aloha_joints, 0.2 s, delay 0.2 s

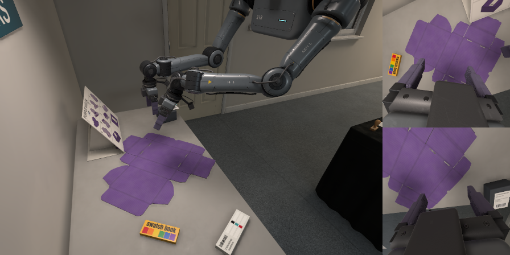R joints 26 -1 -1 66 1 -92 1, 578 -233 246, 0 0 -100, 0 -100 0, 94. L joints 36 3 -47 67 -31 -63 41, 598 -31 276, 43 -13 -89, -55 -82 -15, 94. Torso joints 702. Base. Camera 825 726 760, -38 -75 -55, -90 44 2
[0.622, 0.048, -0.812, 1.165, -0.548, -1.092, 0.722, 1.00, 0.452, -0.011, -0.026, 1.154, 0.011, -1.607, 0.018, 1.00, 0.702, 0.000, 0.000, 0.000]

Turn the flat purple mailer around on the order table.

[0.750, 0.063, -1.179, 1.212, -0.821, -0.831, 1.163, 1.00, 0.452, -0.012, -0.025, 1.151, 0.010, -1.604, 0.017, 1.00, 0.703, 0.000, 0.000, 0.000]
